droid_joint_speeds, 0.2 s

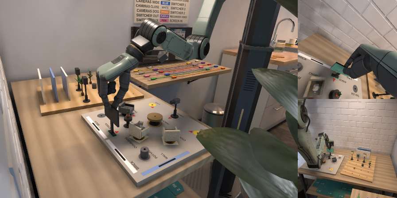R joints -70 21 88 -18 -71 24, 341 604 125, 8 6 -100, 69 72 10, 0, tips 20 47 148, 22 66 150, 8 54 76, -13 52 67. Torso joints 763. Base. Camera 60 1111 397, 27 -88 -40, -95 -32 5

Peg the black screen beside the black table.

[0.00, 0.00, 0.00, 0.00, 0.00, 0.00, 1.00, -0.009, -0.044, 0.014, -0.004, 0.040, 0.015, 0.000, 0.000, 0.000, 0.000, 0.000, 0.000, 0.000, 0.000, 0.000, 0.00]
